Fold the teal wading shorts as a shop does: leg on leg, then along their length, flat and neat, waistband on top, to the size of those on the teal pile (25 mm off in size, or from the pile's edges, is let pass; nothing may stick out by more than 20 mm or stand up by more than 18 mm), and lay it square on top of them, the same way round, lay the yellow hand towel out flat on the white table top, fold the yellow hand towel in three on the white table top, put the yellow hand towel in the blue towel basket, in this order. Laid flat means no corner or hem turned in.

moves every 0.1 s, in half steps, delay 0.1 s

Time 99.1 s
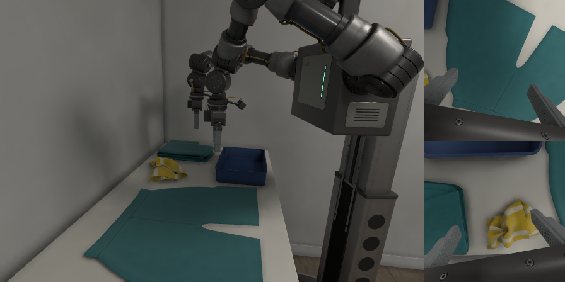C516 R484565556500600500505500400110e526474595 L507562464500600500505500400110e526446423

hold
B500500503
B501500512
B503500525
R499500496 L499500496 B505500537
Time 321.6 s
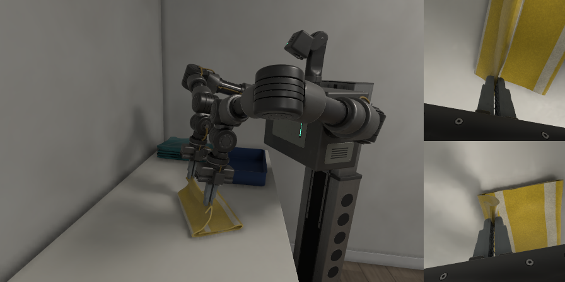C516 R484601482482598494593519531004e482508540 L502601433482598494593519532004e536509386

R534528513499500504500 L536530513499500504500e492512507
R534532511499500504500 L534532511499500504500
R531534510 L531534510
R526534508499500503500 L527534510499500503500
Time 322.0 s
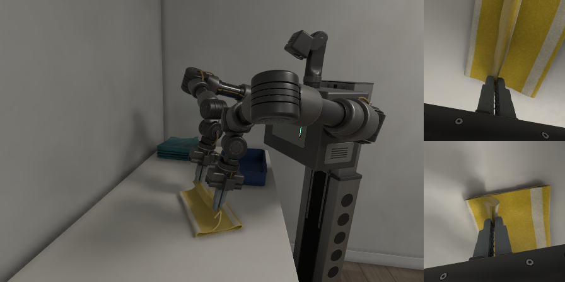C516 R491606485479598493592522531004e482511537 L508606435479598493592522531004e535512388

R520532508499500503500 L521530505499500503500
R515524505e502512487 L514524504
R510518503 L510518505
R505508502
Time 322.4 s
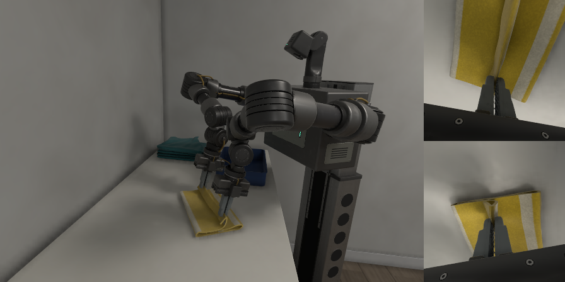C516 R496613486477597492592524531004e482516535 L514613437478597492592524531004e533517389

R503504501
L500500500
hold
hold
R502500499502500495540 L502502499502500495540
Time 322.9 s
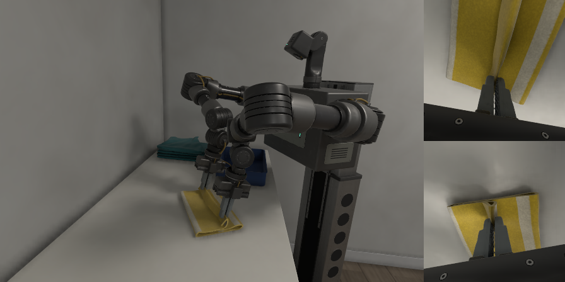C516 R496614487477597492592524531004e482516534 L514614437478597492592524531004e532518390

R503502501505500490540 L503502501504500488540
R503504501505500485540 L503502501505500485540
R503504501505500483540 L503502501505500485540
R503502501505500483540 L504504501505500483540
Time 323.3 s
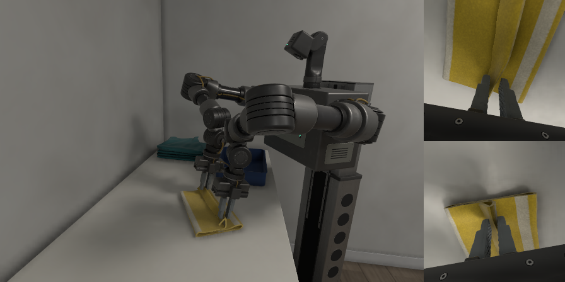C516 R497615487482598494593519531012e481517536 L515615437482598494593518532016e533518388

R504502501505500485537 L504504501505500483533
R503500501503500490500 L503502501
hold
R500500500
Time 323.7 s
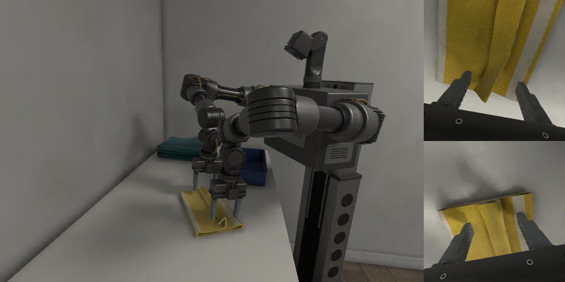C516 R497615487492600497594508532069e481518537 L515615437493600497594508532070e534519387

hold
hold
hold
hold
R500502500502500495500 L500502500502500495500
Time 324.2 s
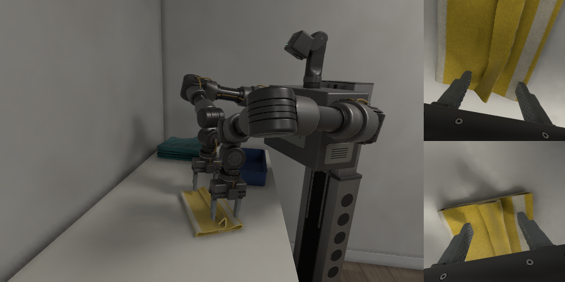C516 R497615487493600497595507532070e481518538 L515615437493600498594507532070e534519387

R500504500505500490500 L498504501505500490500
R500508500507500483500 L496508499507500483500
R500512500507500478500 L497510499507500478500
R505510502505500479500 L504510501507500478500
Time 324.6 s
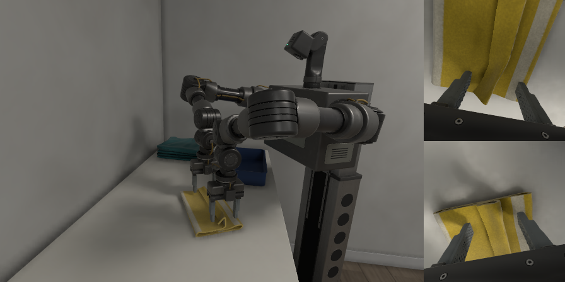C516 R497616487501600501595499532070e480519538 L515616437501600501595498532070e534520386

R515508505505500483500 L515508505505500483500
R527504510503500490500 L524504508503500490500
R534500511 L531500510
R536496513 L536496511
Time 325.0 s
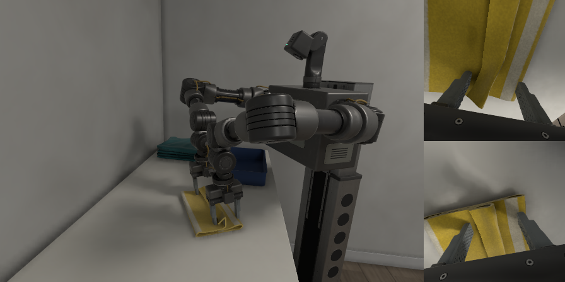C516 R500618488511599504594489532070e480522538 L517618438511599504594488532070e534522386

R536494513 L536494511
R536494513e500492500 L534494511
R536492513 L534492511
R536490511 L534490513
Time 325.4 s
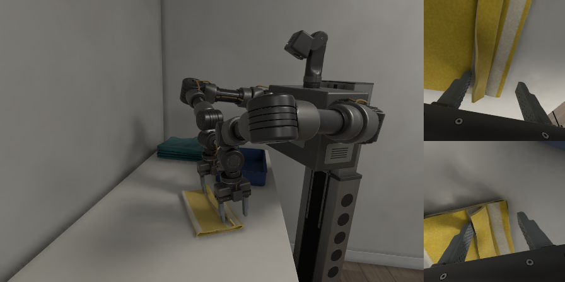C516 R508617490511599504594489532070e480522539 L525617440511599504594488532070e534522385

R534490511 L536490513
R536492511 L536492513
R536494513 L536494511e498490507
R536494513 L536494511
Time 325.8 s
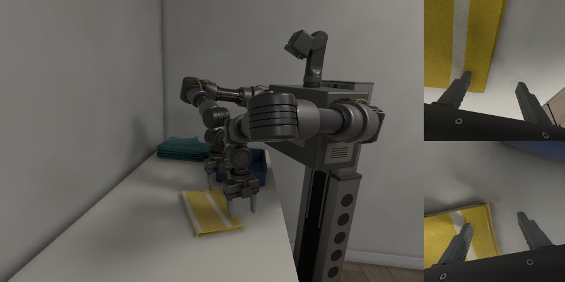C516 R514615493511599504594489532070e480520538 L532615443511599504594488532070e534522385

R534492513 L536492513
R534486511 L534486511500500500500
R529480509501500502500 L529480511499500503500
R519472506499500504500 L519470506498500505500
